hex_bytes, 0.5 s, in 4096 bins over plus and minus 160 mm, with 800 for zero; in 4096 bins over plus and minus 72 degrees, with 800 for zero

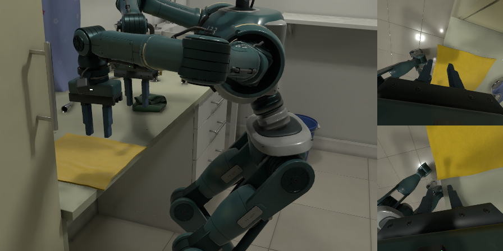R -129 402 1165, 3 100 0, -95 3 31, 36. L -197 403 955, 3 100 -1, -95 3 30, 37. Base. Camera 1299, 1 37 93, 100 -3 0

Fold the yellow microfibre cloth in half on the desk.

8177DAA0B800800800A627E37EEA0E800800800A3B7FF8007FE
